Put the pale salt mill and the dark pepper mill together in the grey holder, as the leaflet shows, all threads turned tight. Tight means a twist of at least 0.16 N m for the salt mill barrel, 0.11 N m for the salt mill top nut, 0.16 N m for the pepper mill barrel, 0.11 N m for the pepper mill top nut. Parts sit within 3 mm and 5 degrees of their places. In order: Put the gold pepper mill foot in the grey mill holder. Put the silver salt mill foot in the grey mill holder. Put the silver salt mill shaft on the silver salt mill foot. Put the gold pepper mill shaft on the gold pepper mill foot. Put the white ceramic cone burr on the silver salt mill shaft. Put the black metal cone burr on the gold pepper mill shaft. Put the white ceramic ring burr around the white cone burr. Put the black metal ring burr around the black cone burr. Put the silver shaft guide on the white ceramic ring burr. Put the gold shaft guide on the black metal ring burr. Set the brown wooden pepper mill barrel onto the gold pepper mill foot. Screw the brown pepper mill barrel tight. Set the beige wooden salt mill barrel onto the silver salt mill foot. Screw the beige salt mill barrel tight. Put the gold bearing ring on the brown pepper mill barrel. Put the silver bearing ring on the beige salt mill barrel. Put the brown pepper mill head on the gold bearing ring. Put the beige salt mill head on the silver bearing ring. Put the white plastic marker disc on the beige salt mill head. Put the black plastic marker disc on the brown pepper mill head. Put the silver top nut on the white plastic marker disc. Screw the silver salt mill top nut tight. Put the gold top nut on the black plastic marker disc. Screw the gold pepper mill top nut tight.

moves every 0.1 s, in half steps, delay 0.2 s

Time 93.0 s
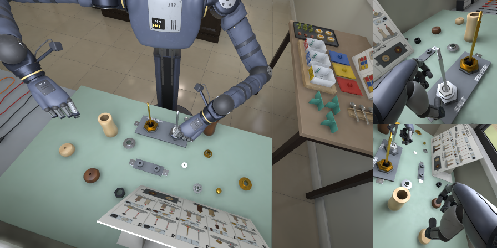C557 R413630341500600500578500437021t517522606i517572608m506543574r490540566l478539559e351572420 L508659346471591529570500572029t515484607i516423608m506456574r490459565l479461559e594628405

hold
hold
R512500482502506498500t499493501i499507500 L510486500498500498500
R522502464504514496500 L524468500496500496500
R535512446506520492500e523482438 L540456498492502492500
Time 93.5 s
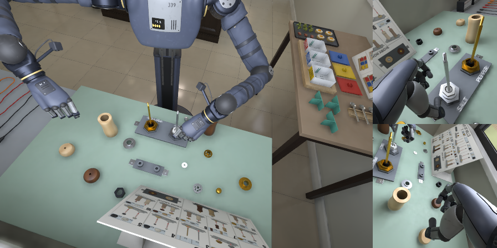C557 R413630341500600500578500437021t517522606i517572608m506543574r490540566l478539559e351572420 L509657345471591529570500572029t515484607i516423608m506456574r490460566l479461559e595627404

R541524434508524490500 L552452499490504490500
R545534426508528490500 L566448497488504488500
R547546424510532488500 L574444497486504488500
R549550425508534488500 L580446499486504488500
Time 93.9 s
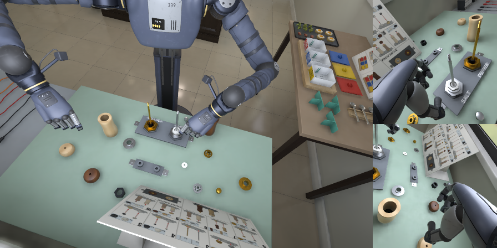C557 R420632330505600505569500427031t516515607i516579608m506543574r490540566l478539559e355569408 L517649345476594525571500571029t515484607i516423608m506456574r490460566l479461559e600622405

R549552425506534488500 L582450499486504486500e546446528
R549554425506532486500 L586454499486504486500e544444532
R547556426506532484500 L586458497486504488500
R545560428504534484500 L582464497488504488500
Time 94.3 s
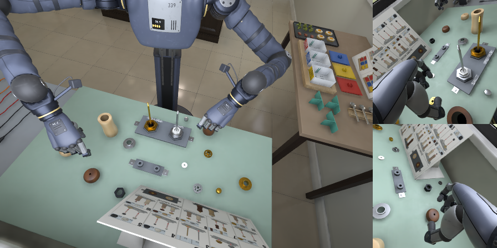C557 R430642314515598509550501413031t516515607i516579608m506543574r490540566l478539559e365570391 L534638344486598515573500569029t515484607i516423608m506456574r490460566l479461559e610611410

R545560430502534486500e565524439 L578472499488504488500
R545560434502532486500 L568480499490504490500
R543558440502530486500 L558490499492504492500
R537554450500526488500 L544498498494502494500
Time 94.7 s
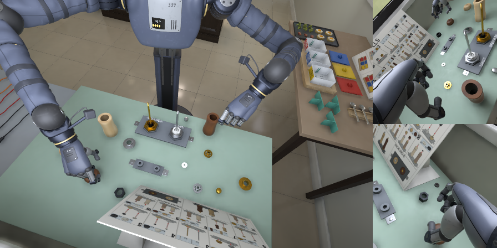C557 R441655299528595509528501404031t516515607i516579608m506543574r490540566l478539559e378575377 L552630343495600505574500567029t515484607i516423608m506456574r490460566l479461559e618601418

R528546460498522490500 L530504498496500496500
R522536472498518492500 L516504500
R516528482500514494500
R508516490
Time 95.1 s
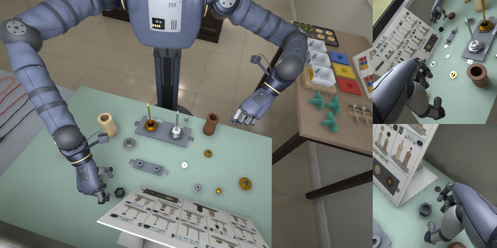C557 R450666288538592504509500400031t516515607i516579608m506543574r490540566l478539559e390583369 L562629343500600501576500566029t515484607i516423608m506456574r490460566l479461559e621597424

hold
hold
hold
hold
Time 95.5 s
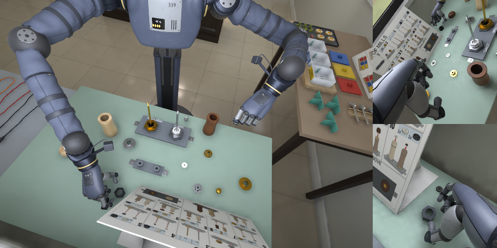C557 R452670286541591502503500400031t516515607i516579608m506543574r490540566l478539559e394585368 L563629343500600500576500566029t515484607i516423608m506456574r490460566l479461559e621596424

L500500500
R502504500t500501500i500499500
R506516500t500503500i500497499m500500499r500500499l500500499
R510526500t500503499i500497500m499500500r499500500l501500500
R512528500t500501499i500499499m499500500
R510524500t500504498i500496499m500500498r500500499l500501499
